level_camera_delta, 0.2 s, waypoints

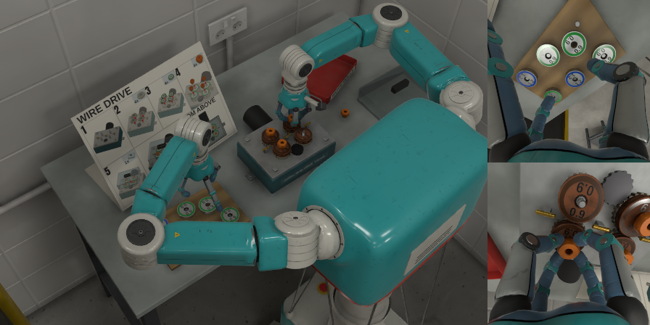R 119 1331 1142, 0 100 0, -99 0 -11, 20, tips 0 -17 123, 17 0 123, 0 17 123, -17 0 122. L -129 1311 900, 0 100 0, 81 0 59, 60, tips 0 37 124, 93 0 111, 0 -36 123, -92 0 112. Base. Camera 1453, -1 80 60, 100 1 0

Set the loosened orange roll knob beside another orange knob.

R500498500501466500486t500519489i473500482m500474483r526500484 L500499500500500500501i503500497m500500500r496500496
